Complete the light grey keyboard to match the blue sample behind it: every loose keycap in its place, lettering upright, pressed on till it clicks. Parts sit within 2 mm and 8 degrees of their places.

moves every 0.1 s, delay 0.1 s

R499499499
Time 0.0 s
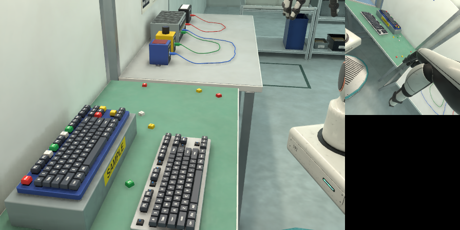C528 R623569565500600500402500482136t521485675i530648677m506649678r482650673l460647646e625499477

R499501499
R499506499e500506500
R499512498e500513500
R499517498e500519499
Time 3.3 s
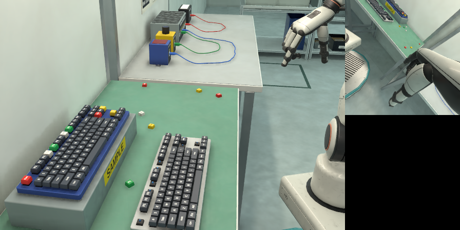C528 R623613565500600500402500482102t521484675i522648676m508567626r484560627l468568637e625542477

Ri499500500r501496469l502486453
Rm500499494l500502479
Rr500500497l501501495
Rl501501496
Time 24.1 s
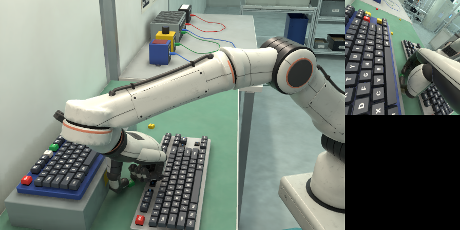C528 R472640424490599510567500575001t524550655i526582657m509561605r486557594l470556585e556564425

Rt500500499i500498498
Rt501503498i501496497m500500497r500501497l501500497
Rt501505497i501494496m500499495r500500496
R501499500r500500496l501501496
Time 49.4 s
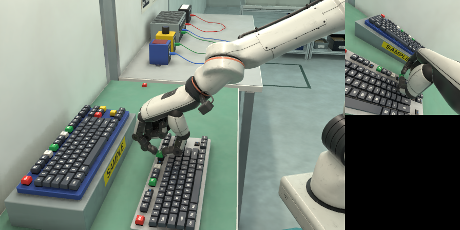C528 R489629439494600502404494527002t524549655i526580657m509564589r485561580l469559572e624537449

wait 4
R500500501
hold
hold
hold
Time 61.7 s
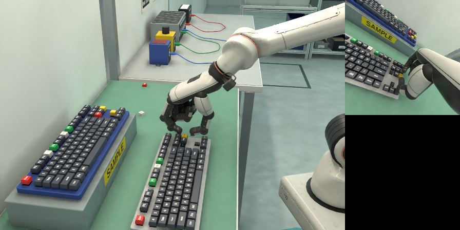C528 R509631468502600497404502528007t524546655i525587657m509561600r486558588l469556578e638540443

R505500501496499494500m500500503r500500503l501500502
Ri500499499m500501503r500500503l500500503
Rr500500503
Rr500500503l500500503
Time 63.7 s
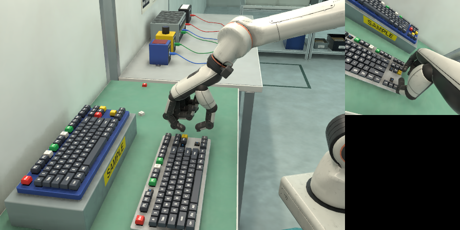C528 R512627470508599493404510526012t524544655i524593659m509562606r486557594l470555585e636539442

R505483544501488502500i500497498
R505490549501487502500
R505495552501486502500
R506497553501486502500
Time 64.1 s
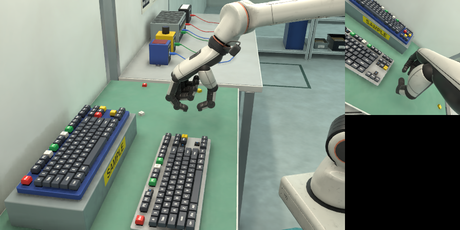C528 R514621490506600496400507507011t524544655i525590657m509562605r486557594l470555585e627538441

R507499556501485502500
R507502557501484502500
R506504557501484502500
R506505558501484503500
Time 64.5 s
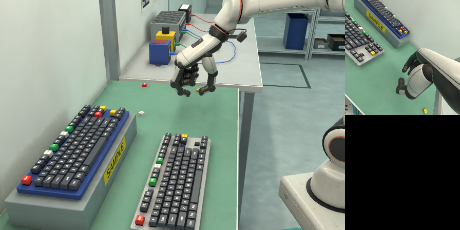C528 R517621514503600498401503484011t524544655i525590657m509562605r486557594l470555585e613537452

R507506559501484503500
R508508559501484502500
R507510556500485502500
R506513553500486502500
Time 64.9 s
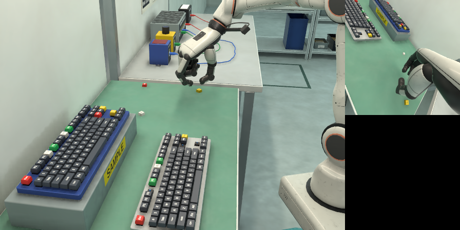C528 R520624540498600498408498460011t524544655i525590657m509562605r486557594l470555585e601542475

R505515547500487501500
R504516537501489501500
R503516525501493500500
R502515515501496500500
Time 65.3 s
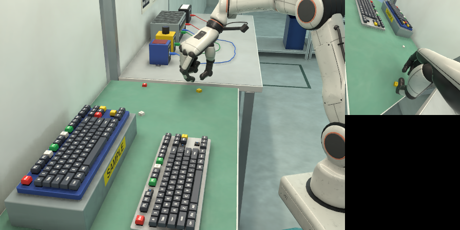C528 R523630559496600497417495444011t524544655i525590657m509562605r486557594l470555585e595552493

R501510506501498500500
R500505501
hold
hold
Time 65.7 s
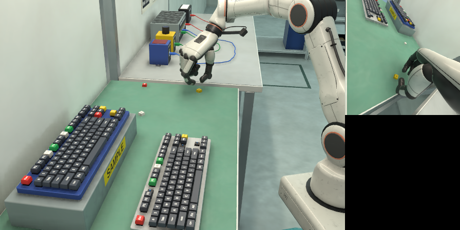C528 R523634562496600497419495442011t524544655i525590657m509562605r486557594l470555585e594554495

hold
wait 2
R501499498
hold
hold
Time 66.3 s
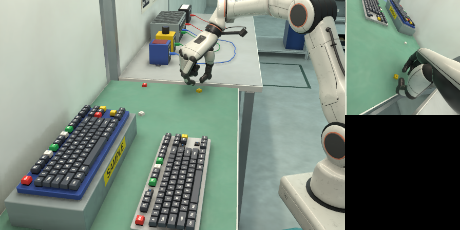C528 R523634562496600498418495442011t524544655i525590657m509562605r486557594l470555585e594553495

R500500499
hold
hold
R503505496
R505510493
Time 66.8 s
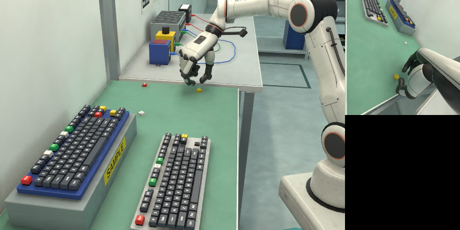C528 R523635561496600498418495442011t524544655i525590657m509562605r486557594l470555585e594553494

R504511493
R502510495
R501507497
R501503499
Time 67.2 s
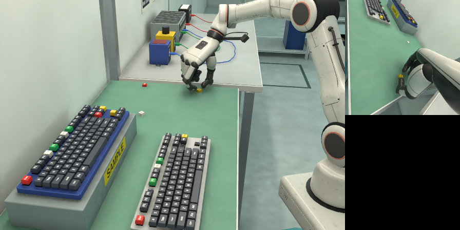C528 R524640559496600498418495442011t524544655i525590657m509562605r486557594l470555585e595552493

hold
hold
hold
Rt501504500i501494500
hold
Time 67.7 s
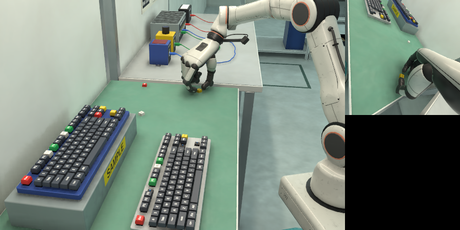C528 R525640559496600498418495442009t524545655i525588657m509562605r486557594l470555585e595552493

Rt500504500i501494500
Rt500503500i501494500
Ri501494500
Rt500503500i500494500
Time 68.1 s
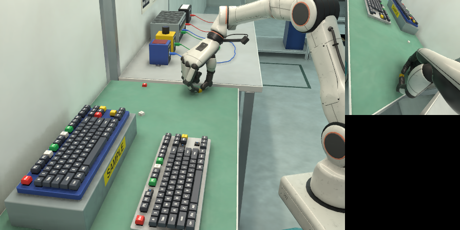C528 R525640559496600498418495442001t525549655i526581658m509562605r486557594l470555585e595552493

Rt500500499i500498498
Rt500503498i500497497m500500498r500501498l500500498
Rt501505497i501495496m500499495r500500496l501500496
R500500499t501506497i501494497r500500496
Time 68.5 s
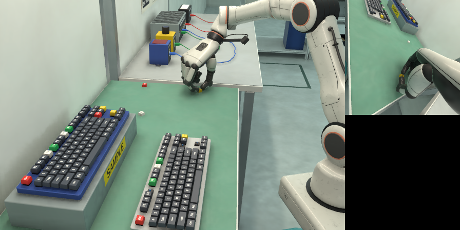C528 R525640559496600498418495442002t524548655i526580657m509562603r486557592l470555583e595553493

R500498499t501507497i501493497m500500495r500500496l501501496
R500496498m500500495r500500496l501501496
R499489496500502500500m500500496r500501496
R496481492500505500500m500500496r500501496l500501497
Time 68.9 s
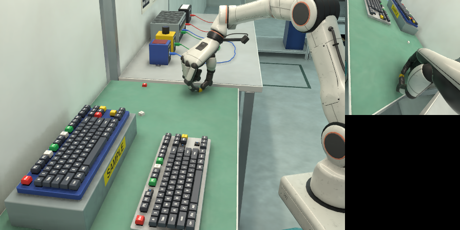C528 R524638559496600497418495443001t525548655i526580657m509562597r486557586l470556578e595552492

R492475484500511500500m500500496r500501496l500501497
R487474474500519500500m500500496r500501496l500501497
R484476466501525500500m500501496r499501497l500501497
R484481462501528501500
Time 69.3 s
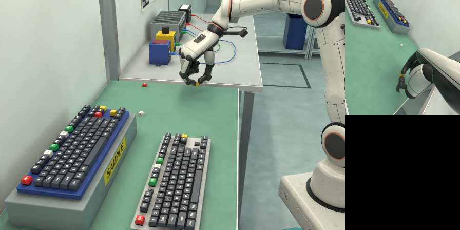C528 R519628549496600499406496467001t525548655i526580657m509562591r486558582l470558574e600544477

R486486460501528501500m500502498r499502498l500501499
R487488460501529501500
R489490461501528501500
R492494465501525501500r500502499
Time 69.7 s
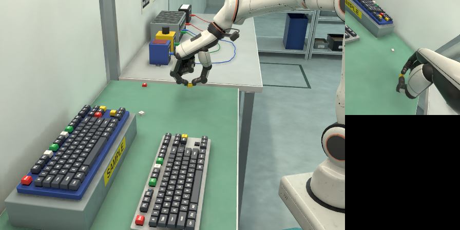C528 R513623533496600501400496509002t525548655i526580657m509564589r485560580l469559573e611537455

R494495468501522501500
R495496471500520501500
R496497474500518500500
R496498476501516500500
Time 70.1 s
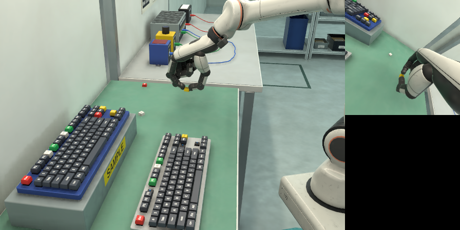C528 R510622520496600502408495539002t525548655i526580657m509564589r486561580l469559573e621537444

R497497478501515500500
R498498478500515500500
R498499477500516500500
R498499477500516500500
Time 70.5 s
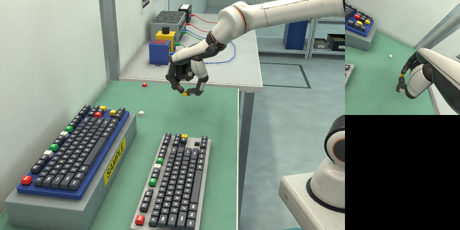C528 R509621511496600504420494560002t525548655i526580657m509564589r486561580l469559573e629538441

R499499476500517500500
R500500473499519499500
R500500471499521499500
R501501465500525499500
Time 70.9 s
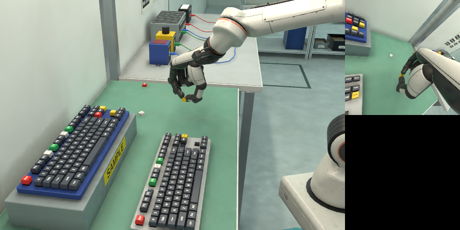C528 R508621499496600504440494579002t525548655i526580657m509564589r486561580l469559573e632539443

R502502460500529499500
R504503458500530499500
R506505456499531499500
R508507457498530498500
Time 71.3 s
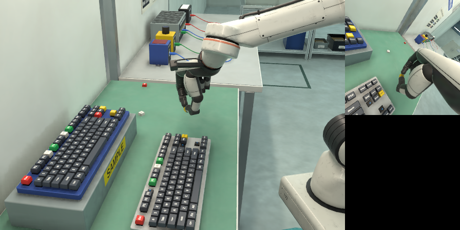C528 R510621481496600507480492598002t525548655i526580657m509564589r486561580l469559573e625537448

R510509458498529497500
R511511462498526497500
R510512468498521498500
R508513479497515498500
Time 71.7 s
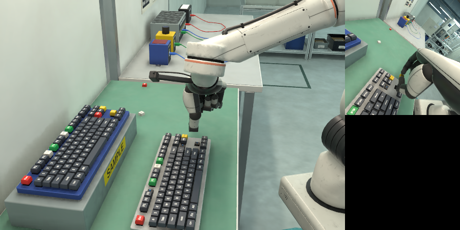C528 R514625465499600508519493598002t525548655i526580657m509564589r486561580l469559573e611537447

R507513487497510498500
R504510493498505498500
R502505497
R501502499
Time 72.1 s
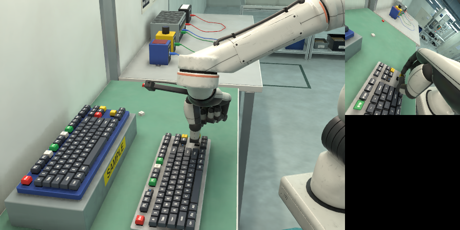C528 R515629461501600506527494596002t525548655i526580657m509564589r486561580l469559573e607537446

hold
hold
hold
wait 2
R501500502
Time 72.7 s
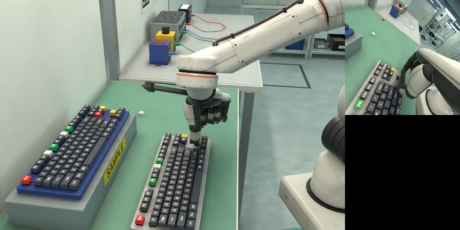C528 R515630461501600505527494596002t525548655i526580657m509564589r486561580l469559573e607537446

hold
hold
hold
R500504501500498500500
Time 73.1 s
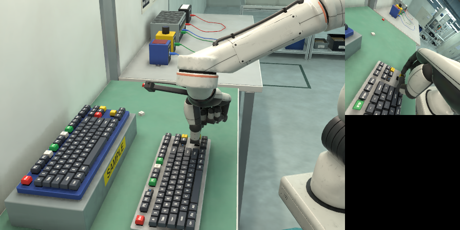C528 R516630461501600505527494596002t525548655i526580657m509564589r486561580l469559573e607537446

R500509501500496500500
R500509501
R500506501
hold
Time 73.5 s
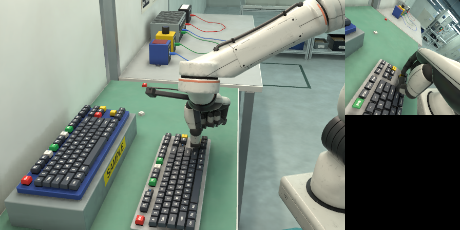C528 R515633462501600506524494597002t525548655i526580657m509564589r486561580l469559573e607537446

hold
hold
Rt500504498i501497498
Rt501500500i500499500
Rt500499500i500501500
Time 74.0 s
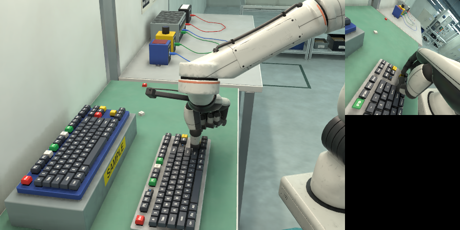C528 R515633462501600505524494597002t525548655i526580657m509564589r486561580l469559573e607537446

Rt500498500i500502500
Rt500497500i500504500m500500501r500500501l500500501
R501499500499500500500t500497500i499507500m500499507r500500504l501498505
R501495496496500502500t500499500m500497510r500499506l500498504
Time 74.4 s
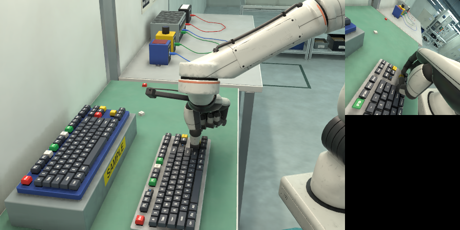C528 R515633462501600505524495597007t525546655i526583657m509564590r486561580l469559573e607537446

R502492492492500505500t500501500m500498511r500498506l501498508
R503493490490500506500m499500508
R503496491491500506500m500500503r500496506l501499506
R501498495494500504500i500499499m500500503r500497505l500500502
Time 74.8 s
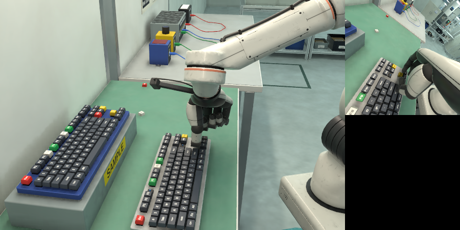C528 R516631457494600494524507597008t525546655i525588657m509562603r486559588l469556582e615537448

Rr500499504l501500502
R500500500r500501502
hold
hold
